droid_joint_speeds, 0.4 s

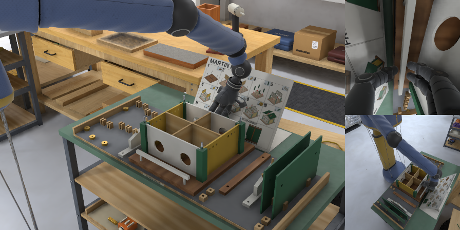R joints 80 21 -124 42 -61 41 -67, 912 -289 72, -24 28 -93, -97 -11 22, 21, tips 0 -22 177, 15 21 178, -15 21 178. Torso joints 885. Base. Camera -241 -1312 968, 58 65 -49, 73 -68 -3

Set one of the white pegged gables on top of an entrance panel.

[0.01, 0.00, 0.00, 0.00, -0.01, 0.00, 0.00, 0.86, 0.000, 0.000, 0.000, 0.000, 0.000, 0.000, 0.000, 0.000, 0.000, 0.000, 0.000, 0.000, 0.000]
